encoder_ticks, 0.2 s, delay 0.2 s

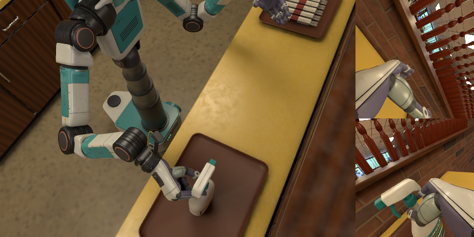R joints 19 48 8 111 33 -62 91, 600 -412 218, 73 47 -50, 54 -84 0, 4, tips 15 31 122, 15 68 123, 7 32 70, -8 28 65, -17 31 56. L joints 25 17 17 119 64 -71 85, 554 201 293, 33 -93 14, -90 -27 35, 93, tips 15 10 122, 21 -103 119, 4 -105 123, -13 -106 119, -28 -102 98. Torso joints 404. Camera 698 -546 926, -32 35 -88, 86 49 -12
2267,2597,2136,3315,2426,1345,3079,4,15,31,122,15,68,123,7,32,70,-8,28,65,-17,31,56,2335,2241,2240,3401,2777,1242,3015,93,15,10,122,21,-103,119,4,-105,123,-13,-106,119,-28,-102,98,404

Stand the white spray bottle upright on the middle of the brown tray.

2243,2582,2146,3314,2416,1372,3077,0,21,63,106,21,35,112,7,32,70,-8,28,63,-16,31,57,2335,2241,2241,3402,2778,1241,3014,93,15,10,122,21,-103,119,4,-105,123,-13,-106,119,-28,-102,98,404
